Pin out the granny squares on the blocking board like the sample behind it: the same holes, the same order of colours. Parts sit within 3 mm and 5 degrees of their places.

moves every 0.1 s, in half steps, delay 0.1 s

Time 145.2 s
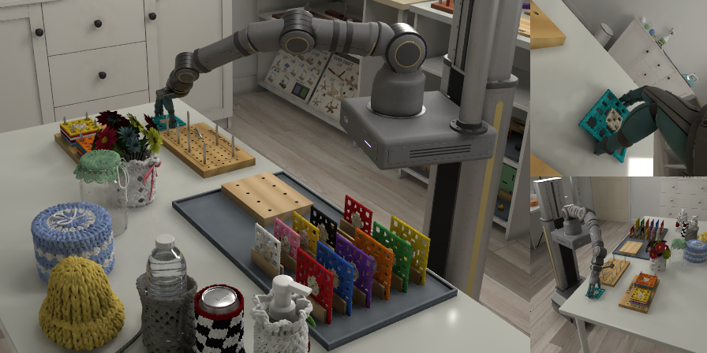C527 R433706738498600502446497584080t513495604i518589604m503588605e521630697

Rt500498500i500502499m500502500
Rt500498500i500503498m500503499
Rt500494498i500506496m500505497
Rt500489495i500507496
Ri500504498
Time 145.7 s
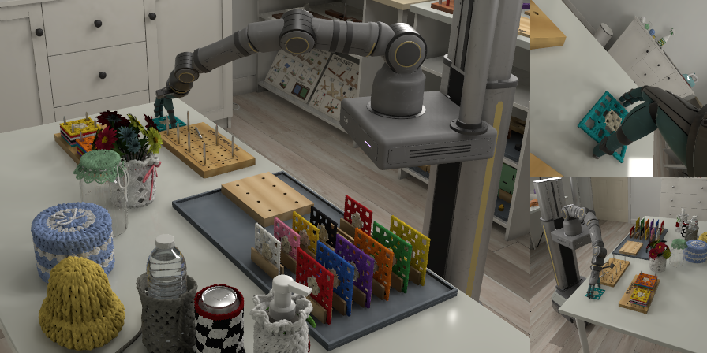C527 R433706738498600502446497584080t513490603i518594601m503593603e521630697

Rt500496498i500501500
Ri500498502m500501500
Rt500501500i500497502
hold
hold
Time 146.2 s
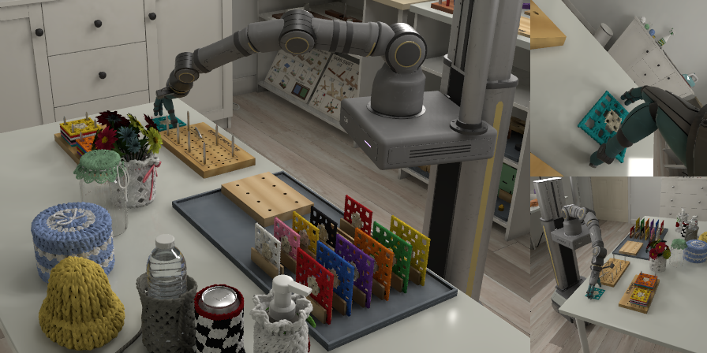C527 R433706738498600502446497584080t513484601i518595601m503595602e521630697

R500496500
R500476500
R500450500
R500418500
R500400500
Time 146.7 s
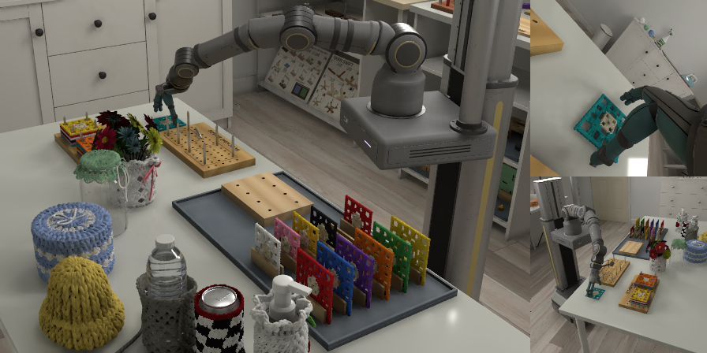C527 R433699738498600502446497584080t513484600i518594601m503595602e521626696

R500404500
R502424501
R500454500
R500478500
hold
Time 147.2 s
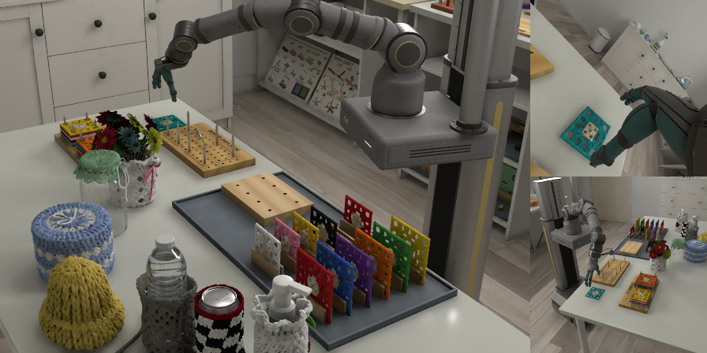C527 R433685738498600502446497584080t513484600i518594601m503595602e524618696

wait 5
Ri499500500m500499500
Rt500501501i498499501m500486501
Rt500503502i497497502m500459492
Rt500505502i496495502m501448473
Rt500505502m502459462
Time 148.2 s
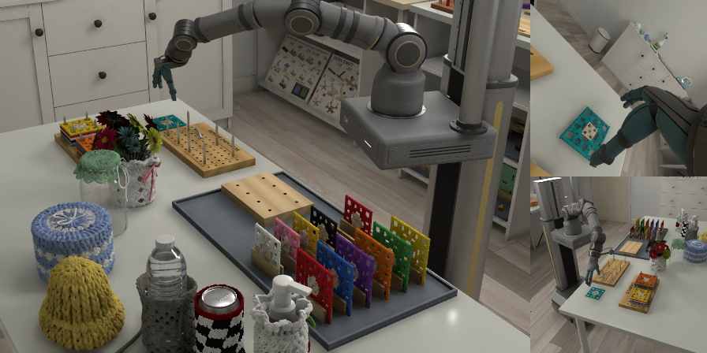C527 R433685738498600502446497584080t513485601i516594602m503578602e524618696

Rm502481469
hold
Rm500499494
hold
R506498496500488500500t500509500i499490499
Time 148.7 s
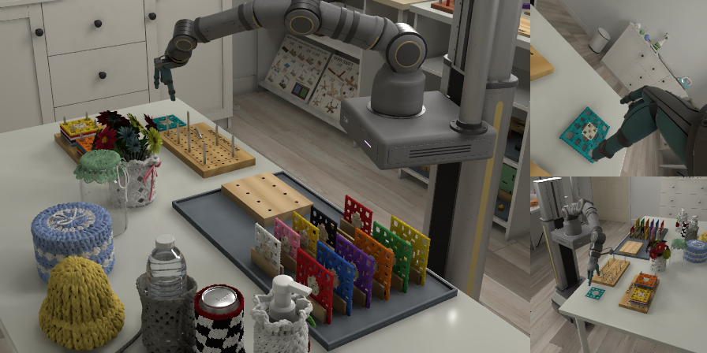C527 R433685738498600502446497584060t513490603i513589604m505537563e524618696

R516496487500466500500t500513496i499483491
R526492479497442497500t500515489i500483487
R529492473493424491500t500512487i501489489
R526490474491416485500t500511491i501490495
R525486476487412479500t501511496i501490499
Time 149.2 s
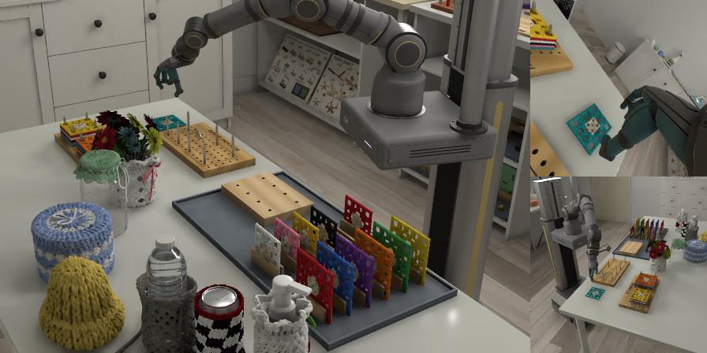C527 R437684735500600500425500566033t513507595i513569593m505537562e528608698

R528482479490410478500t501510498i501488500
R533482484495406481500t501511499i500495500
R539490480499402493500i501495500
R540498471498400510500t501506500i501496500
R546506459495418522500t500501500i500498499
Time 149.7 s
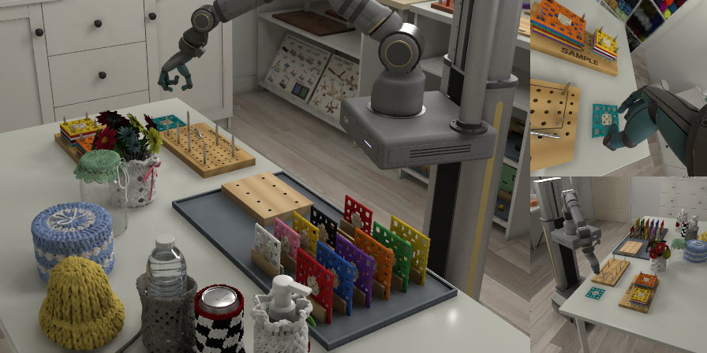C527 R445682730514599501401514498011t514523591i514556592m505537562e536602721

R551512446494450524500t499496499i500496498m500500499
R547520446493478517500t500497500i500499500m501500500
R532530461t500501500i500500501
R516530483t500502500i500499500
Rt500501500i500499500m500500501
